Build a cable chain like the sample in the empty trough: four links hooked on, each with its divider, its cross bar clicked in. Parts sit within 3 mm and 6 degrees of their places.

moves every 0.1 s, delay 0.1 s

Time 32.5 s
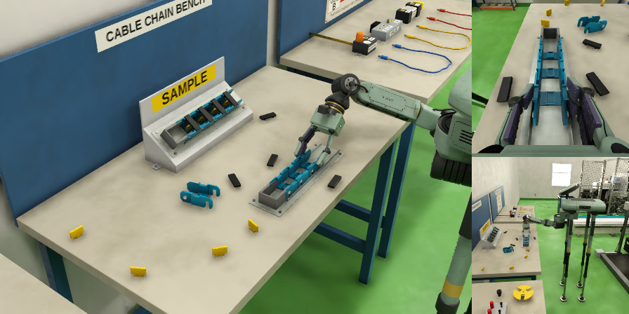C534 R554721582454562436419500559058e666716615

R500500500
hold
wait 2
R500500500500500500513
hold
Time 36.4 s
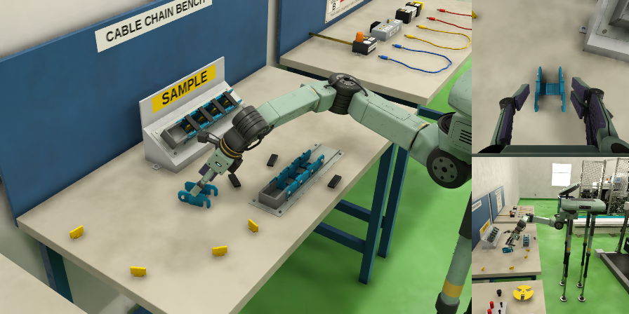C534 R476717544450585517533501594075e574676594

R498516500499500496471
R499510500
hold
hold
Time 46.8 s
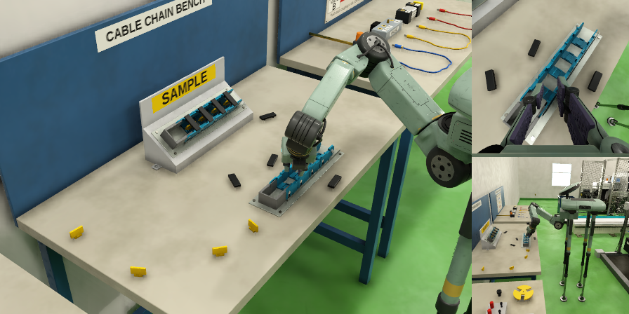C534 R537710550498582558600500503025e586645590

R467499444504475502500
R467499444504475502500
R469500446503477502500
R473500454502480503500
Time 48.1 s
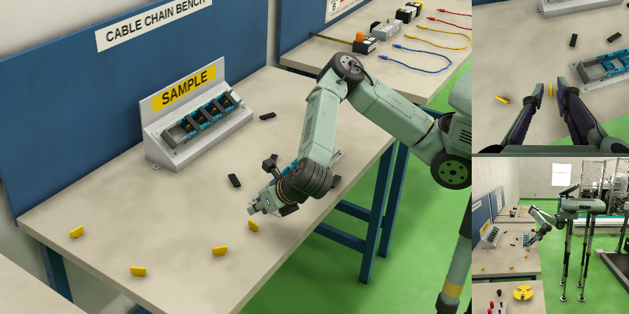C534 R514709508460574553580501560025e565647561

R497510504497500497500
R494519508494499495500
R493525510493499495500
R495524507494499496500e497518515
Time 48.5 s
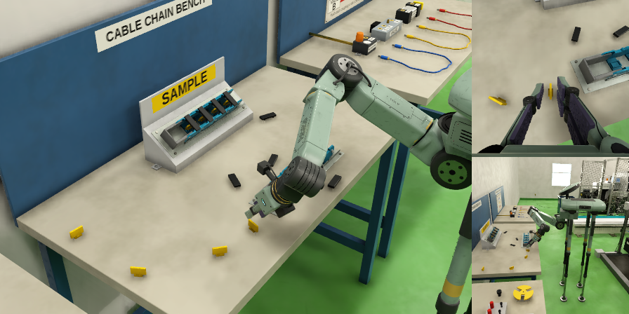C534 R512714511463579549580500561025e565649564

R497521504
R499515501
R500508500
R500503500
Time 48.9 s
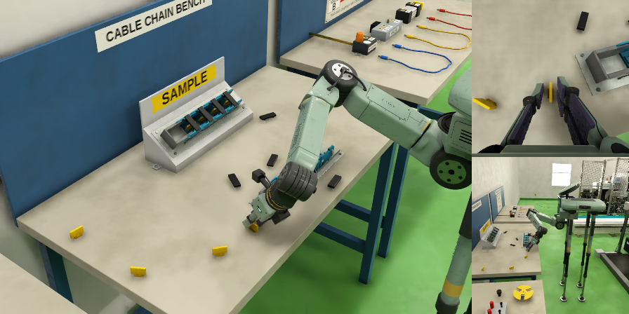C534 R511722512465582545579500561025e563655568

hold
R500500500500500500476
hold
hold
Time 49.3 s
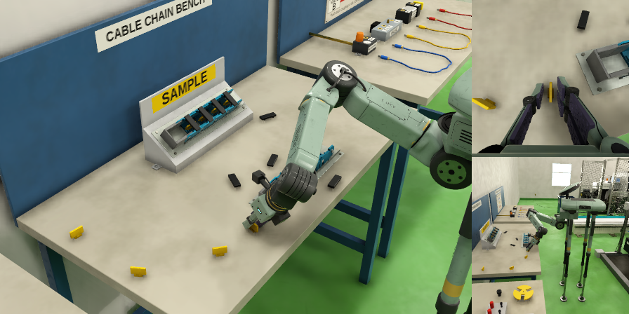C534 R511723512465582545579501561024e563655568

hold
hold
hold
hold
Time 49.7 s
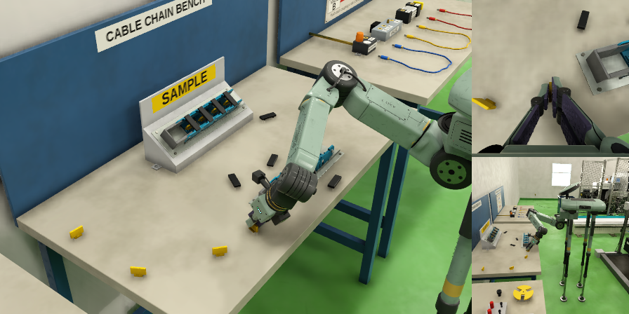C534 R511723512465582545579501561005e563655568

hold
hold
hold
R500487501500499500500
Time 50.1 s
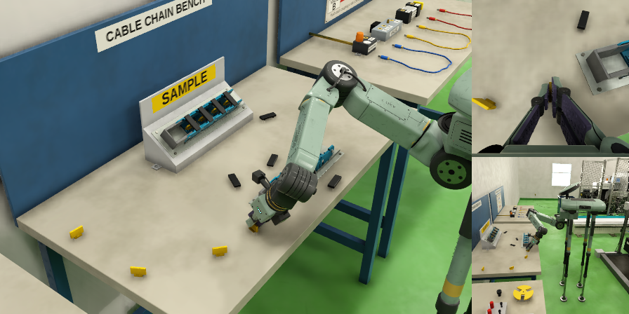C534 R511723512465582545579501561004e563655568

R501474503500497500500
R504472507500492500500e511495517
R507476512500486500500e514504529
R508482518500479500500e523504540
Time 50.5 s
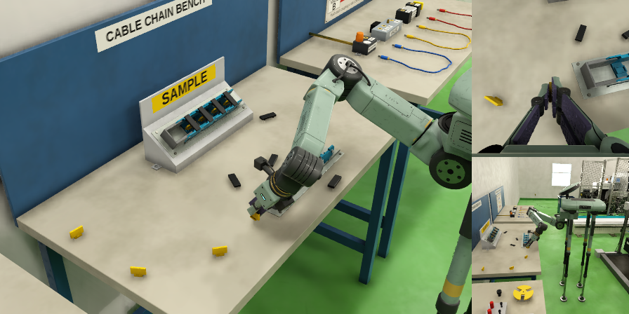C534 R512713514461582542573501568004e566653571

R510486522500474500500e531506547
R512490523500472500500e531522550
R512493523500472500500e534530551
R512496524500471500500e541529548
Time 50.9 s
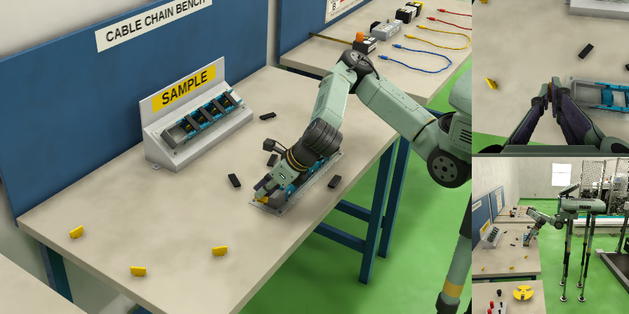C534 R517707523448582524542501591004e578657591

R512497523500471500500
R513499523500471500500e551523538
R513500523500471500500e551525532
R513500523500471500500
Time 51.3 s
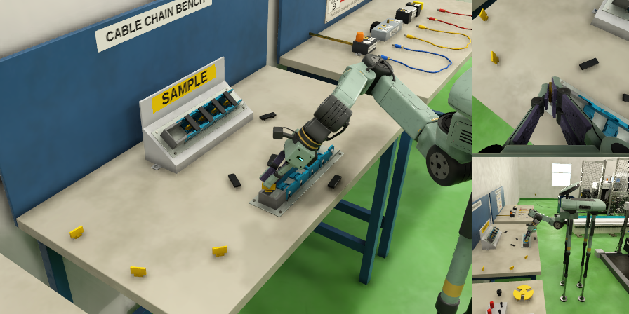C534 R522706534442582500501501600004e598669610

R513500523500471500500
R512501522500472500500
R513502523501471499500
R513502523501471499500
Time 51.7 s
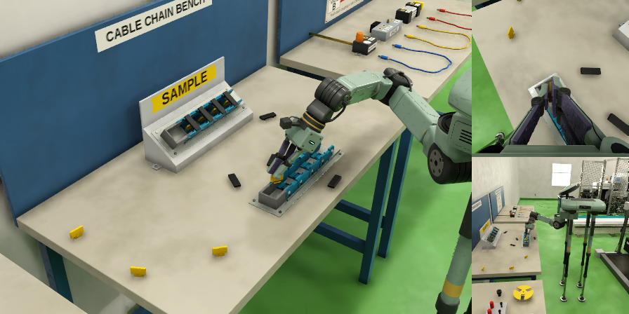C534 R528706543447581475458501591004e617684620

R513503523500472500500e517535503
R512504520500474500500
R510506517500477500500
R507509512501485500500
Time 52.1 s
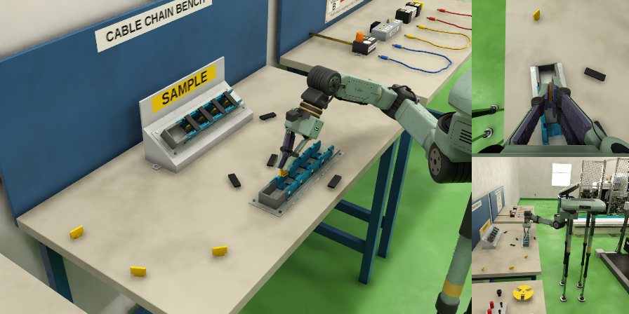C534 R533707553461581457426500568004e625698622

R504513507501491500500
R502518503
R500520500
R500513499
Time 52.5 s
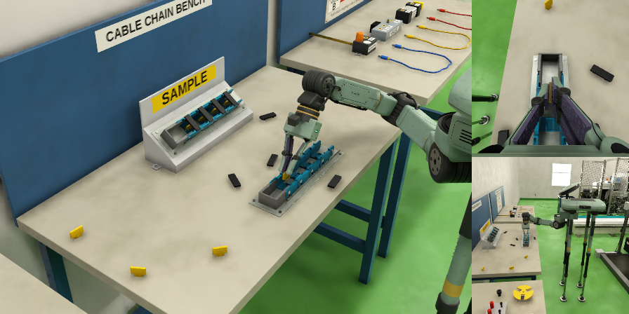C534 R535714556466581453419500558004e627704622

R500505500
hold
hold
R500500500
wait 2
R500503500
R500506501
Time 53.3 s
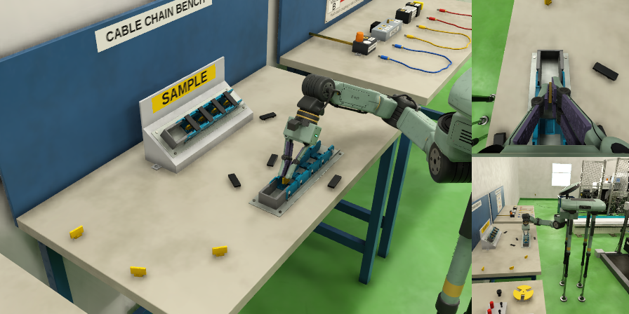C534 R535716556466582453419500559004e628706621

R500506501
R501506500
R501505500
R500505500
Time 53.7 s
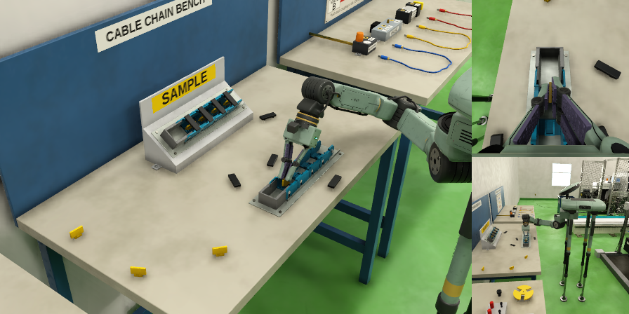C534 R535719556466582453419500559004e629708621

R500504500
R500504500
hold
hold
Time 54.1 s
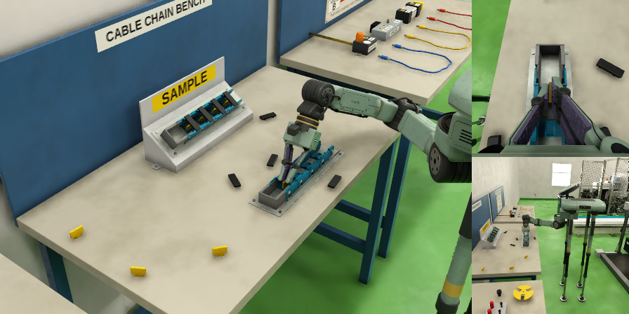C534 R535721556466582453419500559004e629709621

R500501500500500499510
R500501500500500499504
hold
R499501500
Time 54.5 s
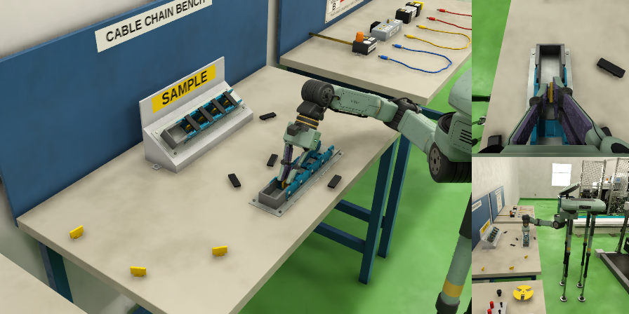C534 R535720556466582453419500559012e629709621

R499499500
R500489500
R500479499
R498477496500501500500
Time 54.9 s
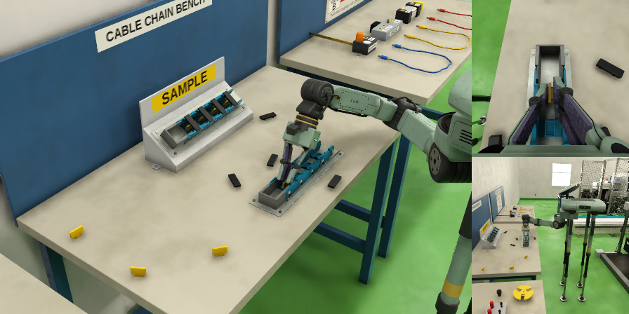C534 R535719556467582453419501559010e628707621

R494480492500503500514
R490486484500505500500
R485491476500507500500
R479494467500510500500
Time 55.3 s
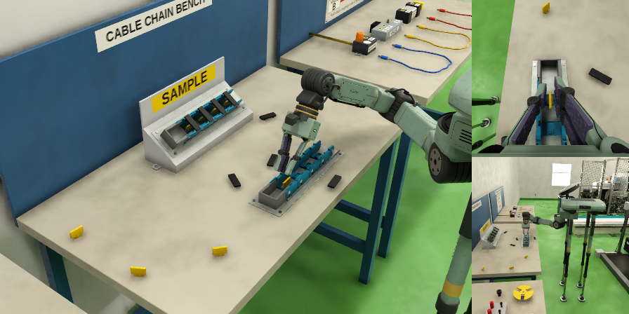C534 R532710552465582455422501562018e624700621

R474496460500513501500
R471498455500515501500e458478488
R469499450500516500500
R466500447500517500500
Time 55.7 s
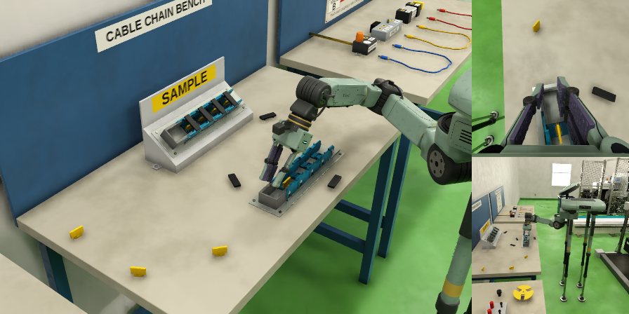C534 R522708536457582462434500575024e608691618

R466501448500517501500
R467502447499517501500
R467501448499517501500e448478456
R468501450500517501500e451482452
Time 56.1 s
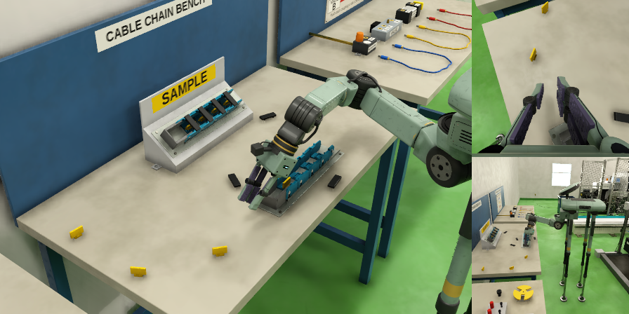C534 R508709513450582474454501589024e585677604

R471501455500515501500
R478501466500511501500
R485501478500508501500
R492500488500505501500
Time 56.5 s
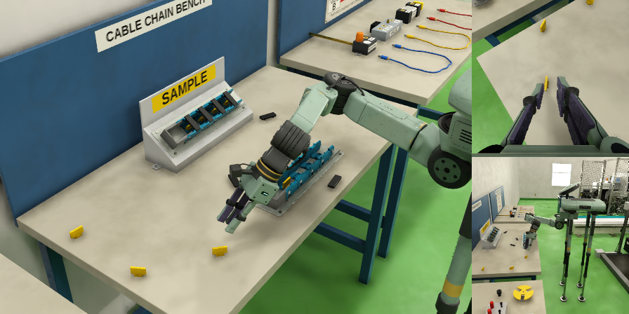C534 R496709494445582485474501597024e567671584

hold
hold
hold
hold
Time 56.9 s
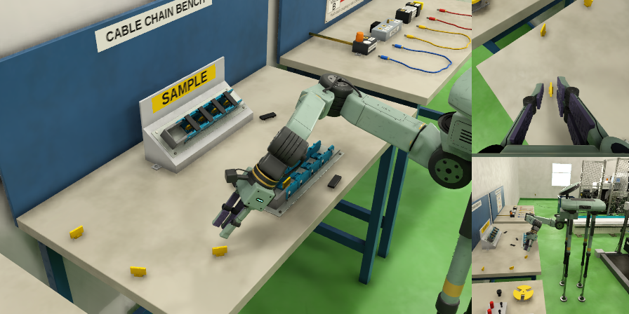C534 R494709491444582487478500598024e565670580

Re504488500
Re508475499
Re510470498
R500500500e510470496
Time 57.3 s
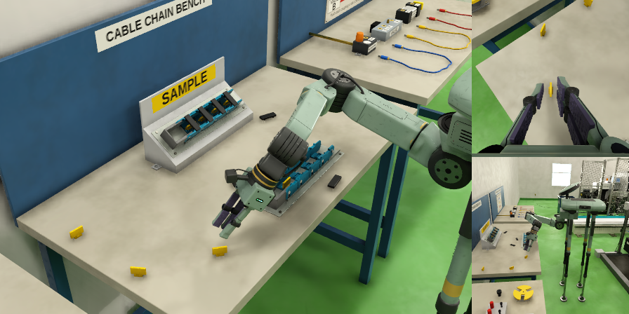C534 R494709491444582487478500598024e566665580

Re510472495
hold
hold
hold
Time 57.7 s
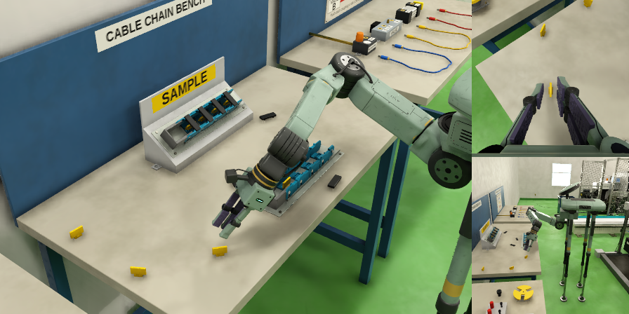C534 R494709491444582487478500598024e570654579

R497510500e495511501
R495520499e490523502
R494525499e490523501
R494524499
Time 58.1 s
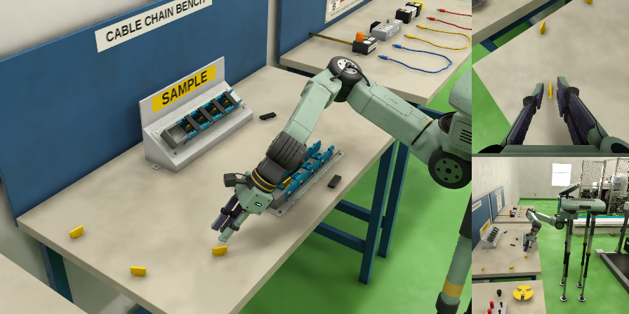C534 R492713491444582487478500598024e568659579

R496520499
R498515499
R499509500
hold
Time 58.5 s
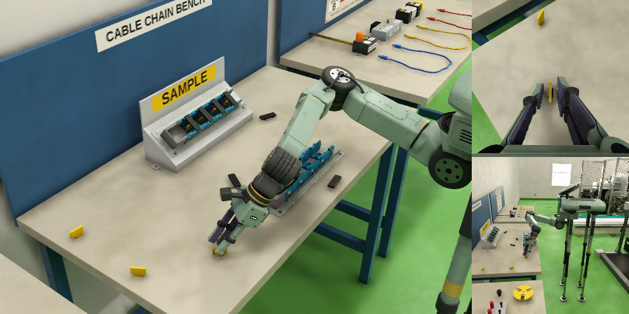C534 R491722490444582487478500598024e565664579

hold
R500500500500500500476
R500500500
hold
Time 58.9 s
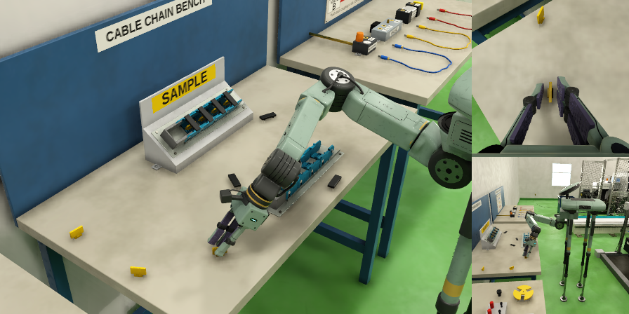C534 R490723490444582487478500598023e565665579

hold
hold
hold
hold
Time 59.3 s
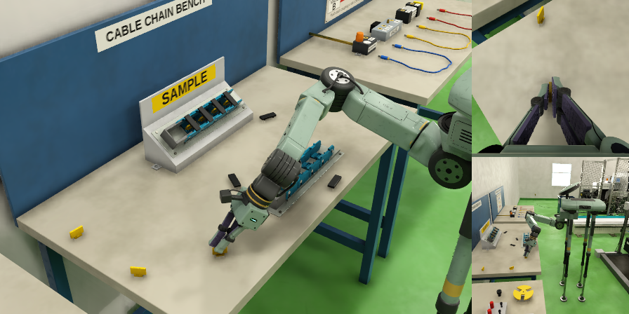C534 R490723490444582487478500598005e565665579

hold
hold
hold
R501488501
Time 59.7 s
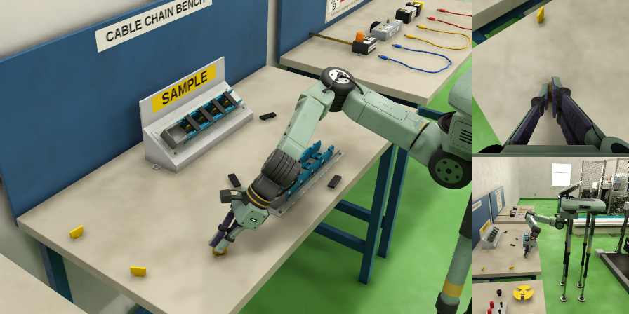C534 R490723490444582487478500598004e565665579

R502476503500499500500
R509470512500496500500
R516472524500493500500e519505529
R524479537500491500500e528515542
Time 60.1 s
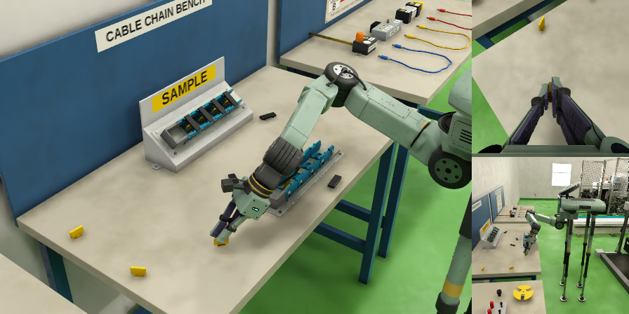C534 R492715493444582486476500597004e568661581

R530486546500488499500e540515549
R534491551500486499500
R535496551500486499500
R535499551500486499500e557515540
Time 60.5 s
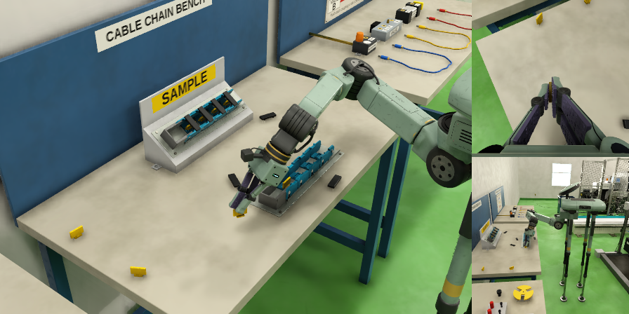C534 R505707511447582477460500592004e585667601

R535500551500486499500
R536500552500486500500
R535501552500486500500
R536501552500485499500
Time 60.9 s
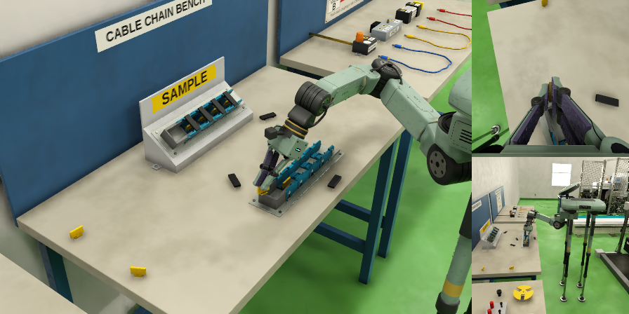C534 R520707533453581467442500582004e610676617

R535501550500486499500
R532503547500487499500
R529504543500488499500
R525505537501490499500
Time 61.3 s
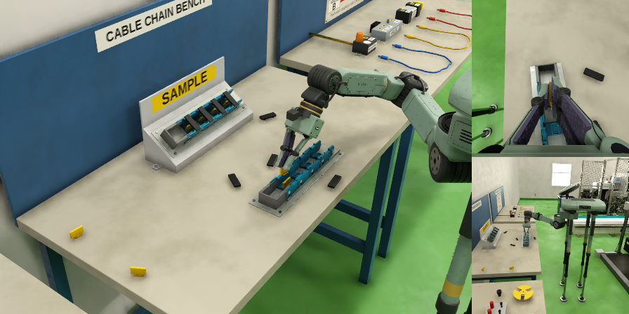C534 R534707555460581457427500568004e632690623

R520506529501492499500
R513510519500494499500
R507515511
R503519505
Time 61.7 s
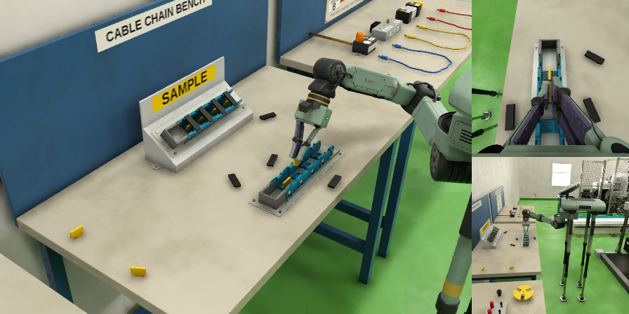C534 R543710568466581453419500559004e642697623

R501519501
R500513499
R500505500
hold
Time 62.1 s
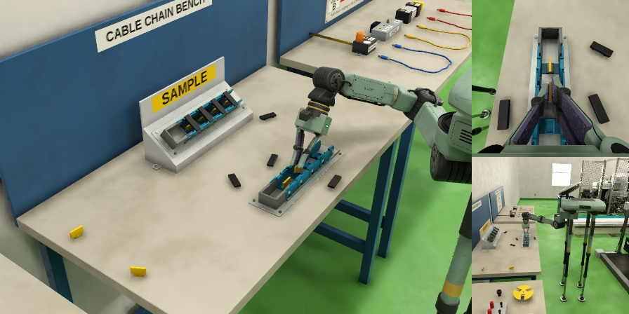C534 R544717569467582453419500558004e644701622

hold
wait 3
R500502500
R500504500
R501506500
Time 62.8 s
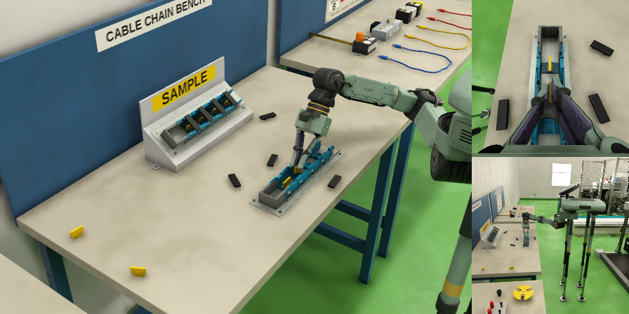C534 R544718569467582453419500558004e644702622

R501506500
R500505500
R500504500
R500504500
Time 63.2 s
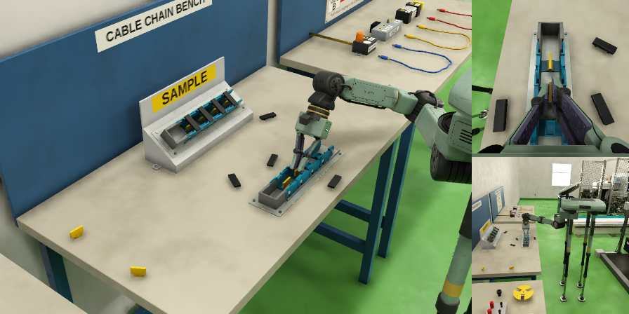C534 R544720569467582453419500558004e645703622

R500504500
hold
R500501500
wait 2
R500501500500500500510
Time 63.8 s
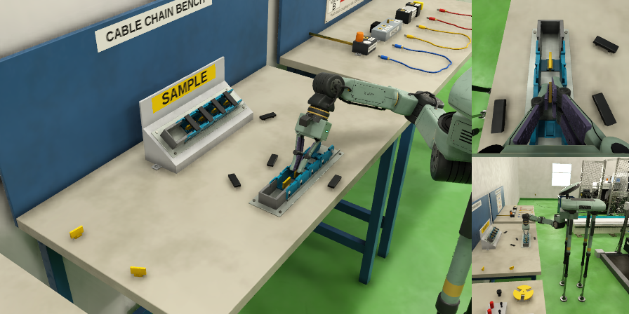C534 R544721569466582453419500558004e645704622

R500501500500500500504
hold
hold
R500493500
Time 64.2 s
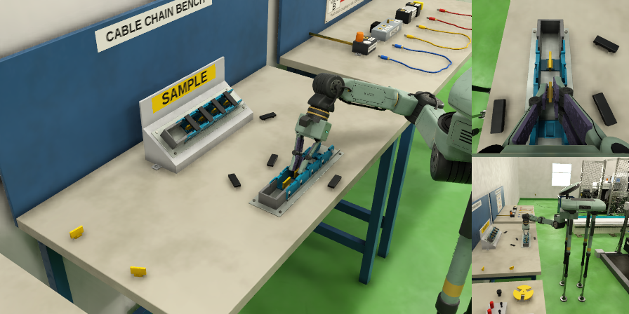C534 R544721569466582453419500558010e645704622

R500481500
R496476499
R490477498
R482483496498501501514
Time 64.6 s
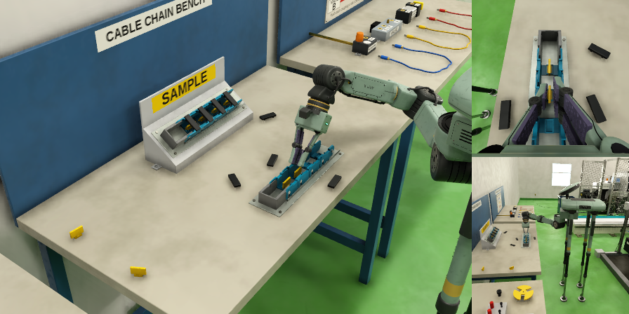C534 R543713569466582453419500558010e644700623

R473488494497502502500
R461492491496502503500
R449495488495503504500
R441497486494503505500
